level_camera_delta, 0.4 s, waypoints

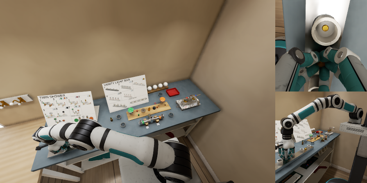R -547 863 243, 0 100 -1, 50 1 86, 12, tips 0 -13 146, 10 -8 145, 11 7 145, -3 14 146, -14 1 145. Base. Camera 910, 0 72 69, 100 0 0

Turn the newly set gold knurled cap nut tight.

R501501501501531500489t500512494i490515491m483495492r500479490l519491491 B500500500
